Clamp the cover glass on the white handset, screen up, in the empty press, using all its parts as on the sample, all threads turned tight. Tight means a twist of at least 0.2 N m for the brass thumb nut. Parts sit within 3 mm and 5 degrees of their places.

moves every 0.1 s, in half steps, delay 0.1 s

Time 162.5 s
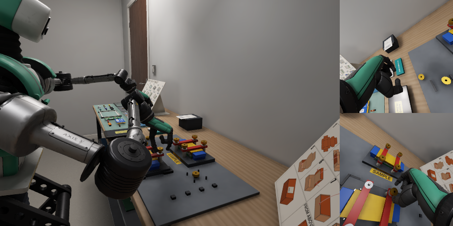C513 R494581436501600500597499525025t510516624i515569625m506543573r490541565l478539558e477552346 L465565514502600500417501444013t517472606i517433607m506456574r490460566l479461559e360525517

R544498509t507508500
R543498486t503511499
R529500467t499511499
R504500459t495507499
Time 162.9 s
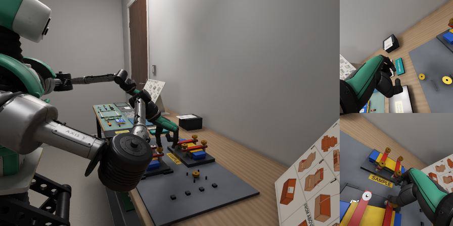C513 R501581436501600500597499525017t522524624i515569625m506543573r490541565l478539558e478552344 L466566515502600499417501444013t517472606i517433607m506456574r490460566l479461559e360525517

R478502462t493502500
R462502478t493497500e499502482
R456502500t494492502
R465502523t498488502
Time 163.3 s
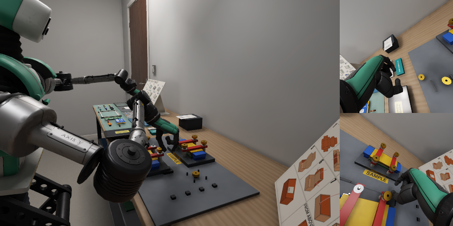C513 R497581430501600501597499524006t513535622i515569625m506543573r490541565l478539558e477552340 L466566514502600500417501444013t517472606i517433607m506456574r490460566l479461559e360525517

R481502539t502487503
R504500542t507491502
R529500534t510499501
R543498514t509505500
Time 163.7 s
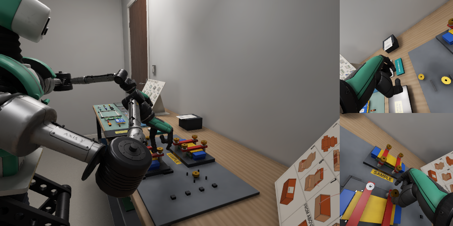C513 R495582436501600500597499525027t511515625i515569625m506543573r490541565l478539558e477552347 L465565514502600500417501444013t517472606i517433607m506456574r490460566l479461559e360525517

R545498490t506510499
R531500470t501511499
R510500457t496510499
R484502461
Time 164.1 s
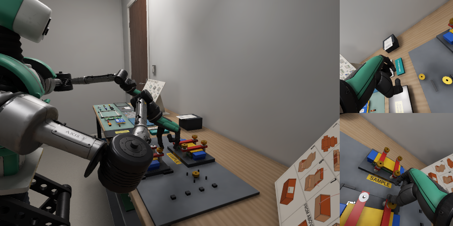C513 R502581435501600501597499525015t524526624i515569625m506543573r490541565l478539558e478552343 L466566515502600499417501444013t517472606i517433607m506456574r490460566l479461559e360525517

R463502473t492498500e498502476
R456502496t492493501
R457504518t494487502
R475504536t499485503
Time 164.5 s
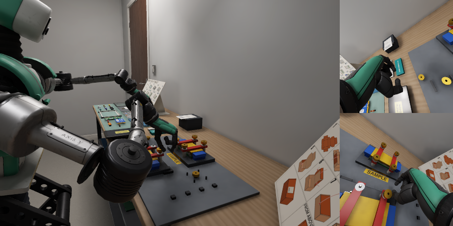C513 R496581430501600500597499524006t511536622i515569625m506543573r490541565l478539558e477552341 L466565514502600500417501444013t517472606i517433607m506456574r490460566l479461559e360524517

R497502543t505486503
R523498535t510494502
R541500518t510502501
R545500497t508508500
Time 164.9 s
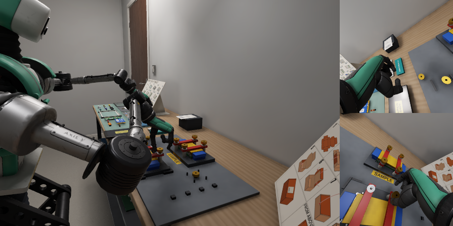C513 R497582438500600500597500525030t516511625i515569625m506543573r490541565l478539558e477552347 L465566514502600500417501444013t517472606i517433607m506456574r490460566l479461559e360525517

R536500474t503512499
R516498460t497513498
R493500456t494510499
R471502466t491502500e499500470
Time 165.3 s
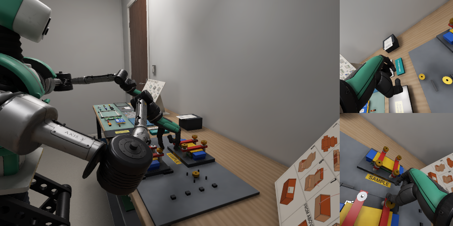C513 R501581433501600501597499524012t526529623i515569625m506543573r490541565l478539558e477552341 L466566515502600499417501444013t517472606i517433607m506456574r490460566l479461559e360524517

R455504487t490495501
R456504512t489488503
R469504534t493482504
R490504543t500480504
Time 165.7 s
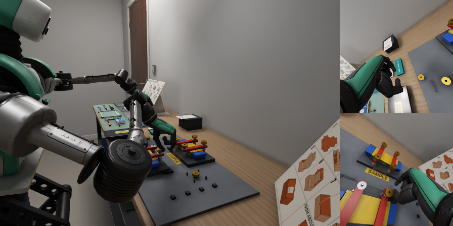C513 R495581432501600500597499524007t503534621i515569625m506543573r490541565l478539558e477553342 L466565514502600500417501444013t517472606i517433607m506456574r490460566l479461559e360524517

R513504541t508482504
R532500527t514494502
R544500504t515505502
R540500481t511514501
